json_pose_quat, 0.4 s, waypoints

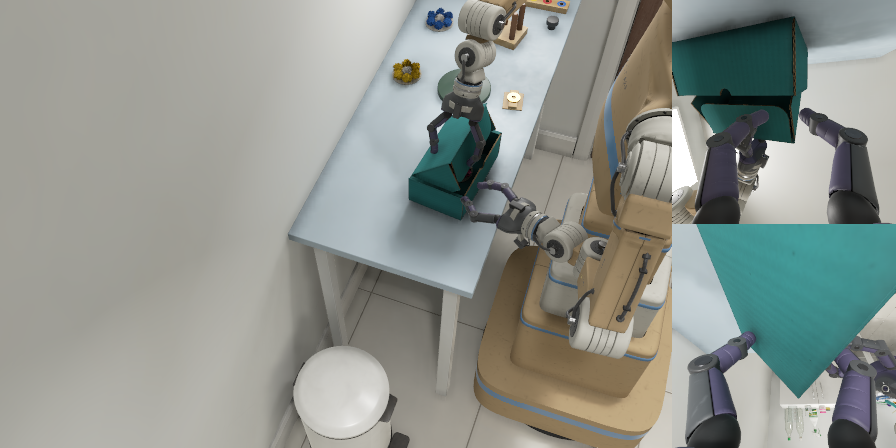R 404 23 130, 5 42 -91, -99 14 2, 70, tips 0 -41 146, 0 45 146. L 328 99 108, 88 -42 -22, 43 90 0, 36, tips 0 26 146, 0 -26 146. Base. Camera 162 1053 1394, 27 -50 -82, -93 -37 -8
{"right": {"position": [0.404, 0.023, 0.130], "rotation": [0.159, -0.639, 0.738, 0.148], "gripper": 0.070, "thumb": [0.000, -0.041, 0.146], "index": [0.000, 0.045, 0.146]}, "left": {"position": [0.328, 0.099, 0.108], "rotation": [0.610, 0.169, 0.761, -0.138], "gripper": 0.036, "thumb": [0.000, 0.026, 0.146], "index": [0.000, -0.026, 0.146]}, "base": [0.000, 0.000, 0.000]}

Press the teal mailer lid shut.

{"right": {"position": [0.396, 0.024, 0.113], "rotation": [0.209, -0.647, 0.728, 0.090], "gripper": 0.053, "thumb": [0.000, -0.038, 0.146], "index": [0.000, 0.036, 0.146]}, "left": {"position": [0.333, 0.096, 0.167], "rotation": [0.568, 0.255, 0.771, -0.135], "thumb": [0.000, 0.027, 0.145]}}
